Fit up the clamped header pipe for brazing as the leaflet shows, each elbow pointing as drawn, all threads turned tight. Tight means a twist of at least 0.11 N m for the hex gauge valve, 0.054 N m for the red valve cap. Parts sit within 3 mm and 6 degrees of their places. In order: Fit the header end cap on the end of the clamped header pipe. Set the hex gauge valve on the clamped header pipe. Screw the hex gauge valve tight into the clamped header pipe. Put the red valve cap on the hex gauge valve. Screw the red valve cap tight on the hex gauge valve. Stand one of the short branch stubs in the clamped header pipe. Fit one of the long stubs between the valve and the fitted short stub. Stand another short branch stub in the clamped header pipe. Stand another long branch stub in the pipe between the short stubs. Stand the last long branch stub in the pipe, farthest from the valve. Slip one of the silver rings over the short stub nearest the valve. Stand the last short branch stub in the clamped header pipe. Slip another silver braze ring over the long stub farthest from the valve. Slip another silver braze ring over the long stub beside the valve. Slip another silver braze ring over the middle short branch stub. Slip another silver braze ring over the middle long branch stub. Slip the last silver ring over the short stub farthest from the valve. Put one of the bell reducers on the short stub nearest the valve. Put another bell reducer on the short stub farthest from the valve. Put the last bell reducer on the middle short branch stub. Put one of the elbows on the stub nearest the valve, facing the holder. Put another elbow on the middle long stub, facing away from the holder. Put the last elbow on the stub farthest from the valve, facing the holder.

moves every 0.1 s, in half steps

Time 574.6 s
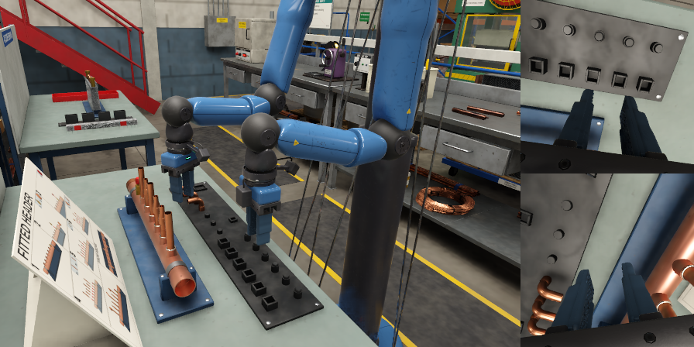C522 R452616480500600500443500418034e510560535 L503612425500600500547500412032e575564456

R491518594501606499500
R490520595503606500500
R490520595501606501500
R488518594501606501500
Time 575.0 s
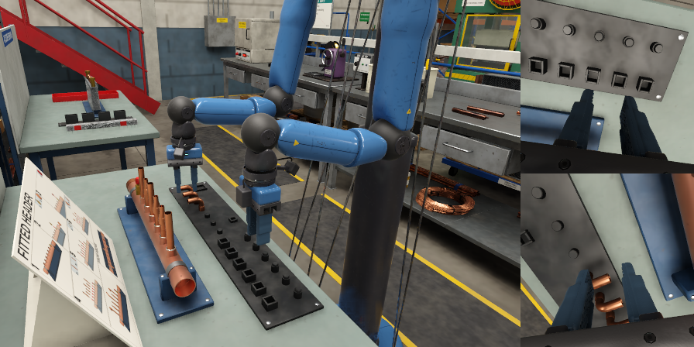C522 R450620499500600500403500476034e516563545 L503612425500600500547500412032e575564456

R487518593500606500500
R485518592500604500500
R487520593503604500500
R488522583503594500500
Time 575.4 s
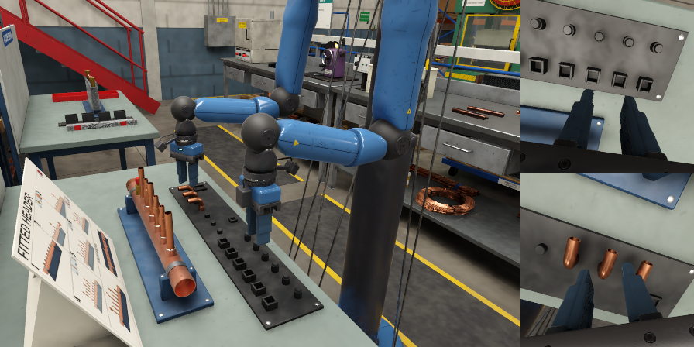C522 R447624522500600500422501562034e521564551 L503612425500600500547500412032e575564456

R488522567501576501500
R493532544500552500500
R497546521500524500500
R499546504
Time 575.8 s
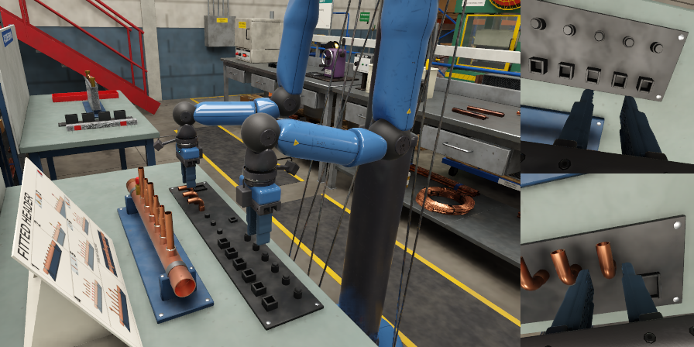C522 R445630533500600499453501588034e522564552 L503612425500600500547500412032e575564456

R500534500501500501500
R500520500
hold
hold
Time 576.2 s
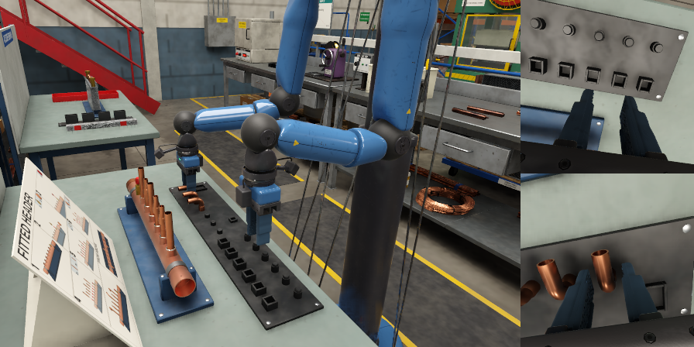C522 R445637533500600500453500588034e521564552 L503612425500600500547500412032e575564456

hold
hold
R500500500500500500466
hold
hold
